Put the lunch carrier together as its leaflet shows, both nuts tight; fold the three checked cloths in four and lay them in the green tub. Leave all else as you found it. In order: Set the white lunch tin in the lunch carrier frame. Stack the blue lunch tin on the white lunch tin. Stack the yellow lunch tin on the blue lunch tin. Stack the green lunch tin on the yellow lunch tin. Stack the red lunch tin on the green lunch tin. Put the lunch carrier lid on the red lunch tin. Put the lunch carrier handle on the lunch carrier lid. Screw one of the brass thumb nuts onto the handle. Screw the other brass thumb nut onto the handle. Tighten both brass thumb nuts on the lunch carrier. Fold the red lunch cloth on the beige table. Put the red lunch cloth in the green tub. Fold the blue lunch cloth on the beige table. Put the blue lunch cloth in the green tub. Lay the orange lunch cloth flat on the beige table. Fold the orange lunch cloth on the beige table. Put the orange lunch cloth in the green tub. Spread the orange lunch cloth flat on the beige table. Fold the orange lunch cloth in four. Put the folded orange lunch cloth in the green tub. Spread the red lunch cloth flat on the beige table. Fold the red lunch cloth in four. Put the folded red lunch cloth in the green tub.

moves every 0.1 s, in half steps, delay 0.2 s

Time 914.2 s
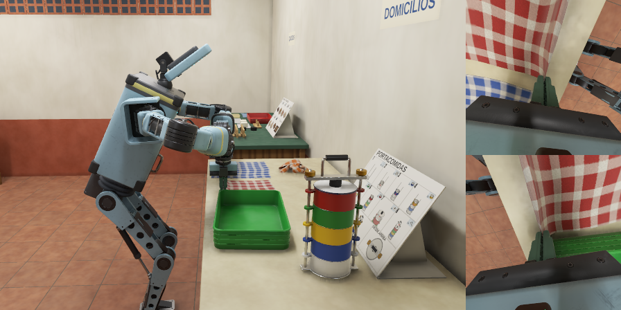C514 R489624607500600500600500508002e457550540 L483624674500600500400500492002e480562751

R544472503 L544472503
R550476503e524486519 L548478501
R554482504e526484519 L552482501
R556490504 L556486502
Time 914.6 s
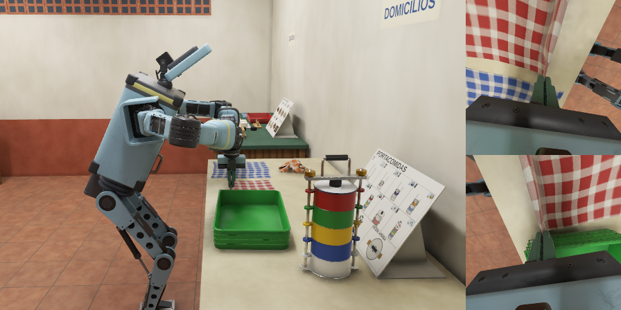C514 R497618608500600500600500508002e459548542 L491618675500600500400500492002e480559751

R554496502 L554494504
R556498502 L556498502
R552508503 L552508501
R550514503 L550514501
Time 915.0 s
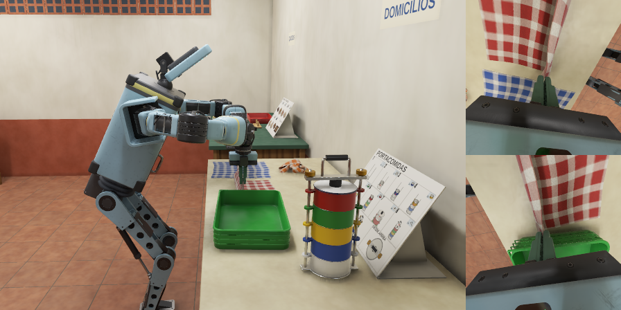C514 R509615608500600500600500508002e465546547 L503615675500600500400500492002e481557749

R546518503 L548518503e502502482
R542522502 L542522502
R538528502 L538526502
R532530501 L532532501
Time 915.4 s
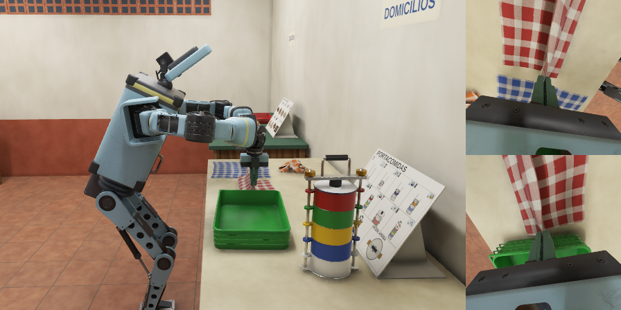C514 R521618609499600500600500508002e472548553 L515619676500600500400500492002e481559744

R528530501 L528532501
R522532502e516508518 L522532500
R518534502 L518530502
R514532501 L514532501
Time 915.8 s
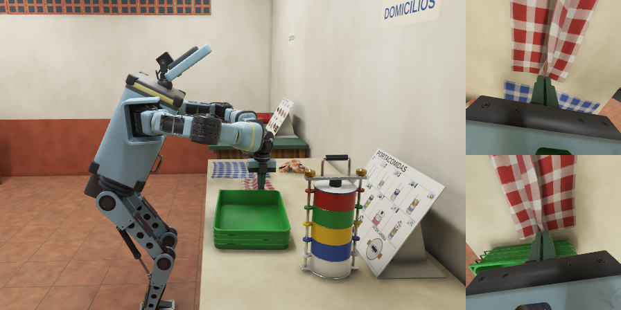C514 R527624609500600500600500508002e475550556 L521625676500600500400500492002e481561742

R508530501 L510530499
R504518500 L504520498
R502506500
hold
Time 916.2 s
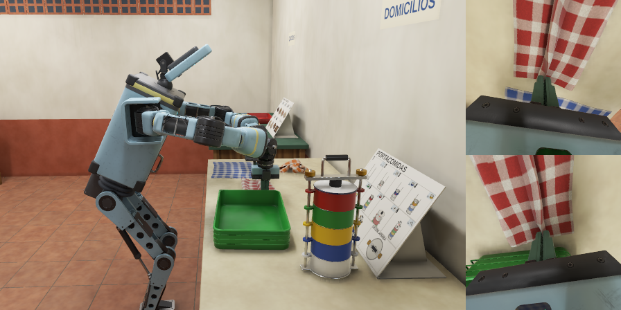C514 R530631609500600500600500508002e478553559 L524632676500600500400500492002e481566739

R500500500
R500500500500500500526 L500500500502500500526
hold
L500500500500500500500
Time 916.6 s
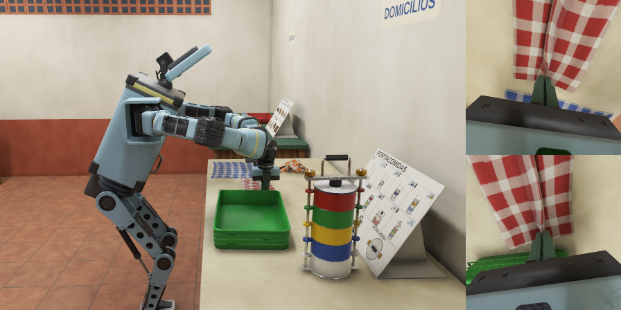C514 R531631609500600500600500508002e478553559 L524632676500600500400500492002e481566739

hold
L502500500
R502500498 L504500500
R506500499 L506500501
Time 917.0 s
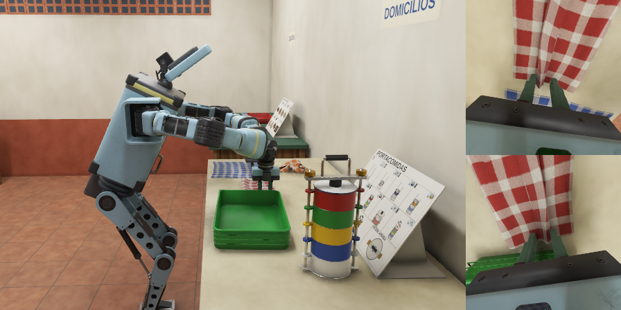C514 R531631610500600500600500508028e478553559 L524632676500600500400500492028e481566739

R514500501 L512500501
R520500502 L518500502
R524500502 L524500500
R526498503500500500514 L528498501500500500514
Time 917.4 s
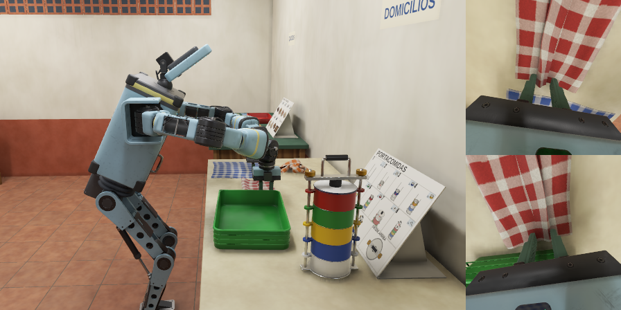C514 R532631609500600500600500508028e479553560 L526632676500600500400500492028e481566738

R526492503 L524490500
R522484502 L520482502
R514470501 L516470502
R510460501e502478502 L510462501e502472496
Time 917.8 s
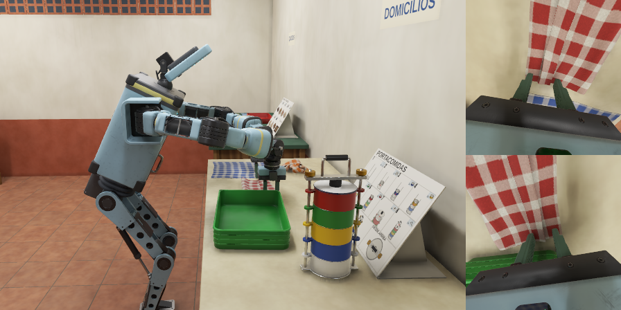C514 R538630610500600500600500508042e481553564 L532631676500600500400500492042e481565733

R508460501e502478502 L506458501
R504464500e500482500 L504462500
R502476500 L502476500
R504482498 L504482500
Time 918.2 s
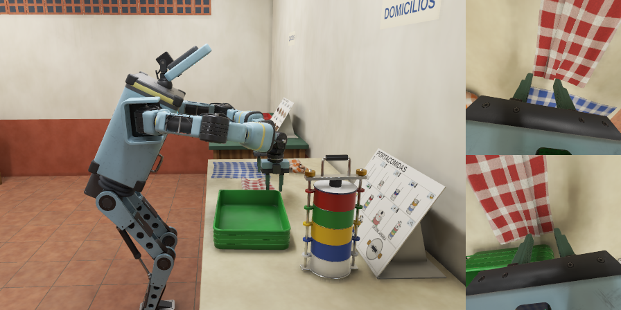C514 R540622610500600500600500508042e482549564 L534623677500600500400500492042e482560733

R500494498
R500496500
hold
hold
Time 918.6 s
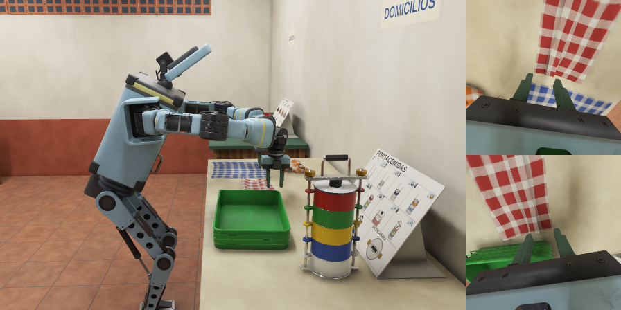C514 R540619610500600500600500508042e481548564 L534620677500600500400500492042e482558733

R496504502 L496502496
R491508505500500500465 L491506493500500500465
R481512508 L483512488
R472516513 L477518486
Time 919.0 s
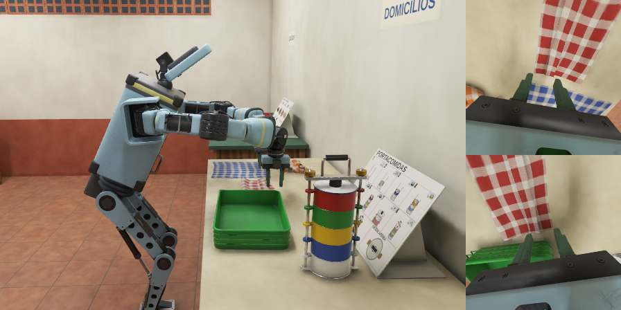C514 R540619610500600500600500508042e481549564 L534620676500600500400500492042e482559733

R464522516 L470524479
R458526520 L466528476
R458528520 L468528477
R462526518 L472526479
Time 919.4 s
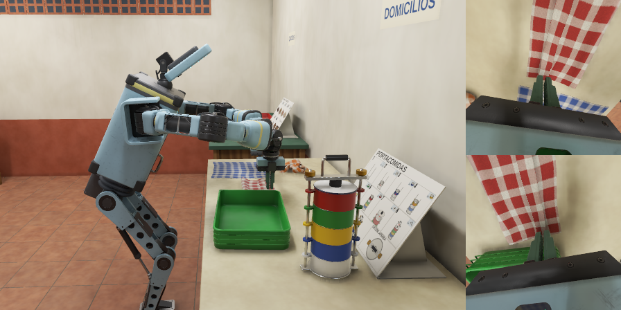C514 R533623614500600500600500508005e480550562 L528624672500600500400500492004e481562733

R470524513e498502498 L478526484
R481524508 L483524488
R489522505 L491522493
R496522504 L498522498
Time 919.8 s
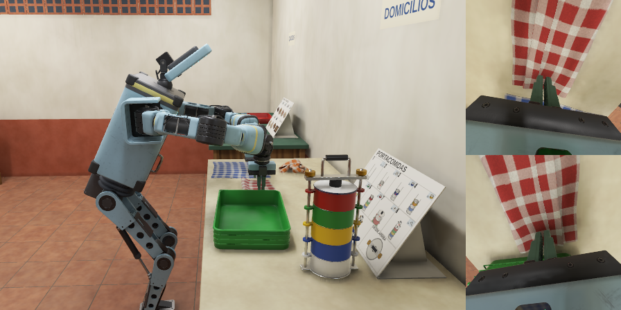C514 R526629617500600500600500508005e479552561 L523630668500600500400500492004e481565732

R500520502 L502518500
R500516500 L500514500
R500510500 L500510500
R500506500 L500506500
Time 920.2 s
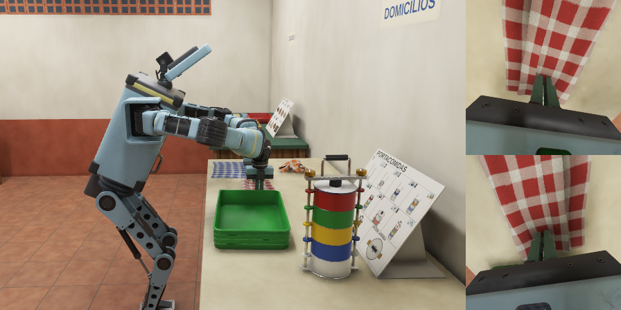C514 R525633618500600500600500508005e480553561 L522634668500600500400500492004e480567731

R500504500
hold
hold
hold
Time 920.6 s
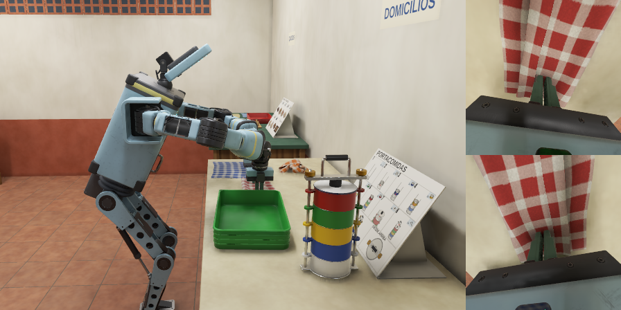C514 R525635617500600500600500508005e480554562 L522635668500600500400500492004e480568731

hold
R500502500
hold
hold
R500502500
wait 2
R504502500 L502500500
R506502501500500500506 L506500501500500500506
R506502501 L508500501
R508502501500500500507 L508500501500500500507
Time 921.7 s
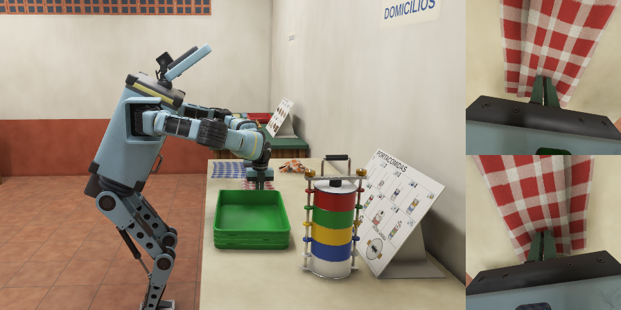C514 R526635618500600500600500508006e480554562 L522635668500600500400500492004e480568731

R508502501 L506500499
R508502501500500500506 L506502501500500500506
R508502501 L506502501
R508502501500500500506 L508500501500500500506
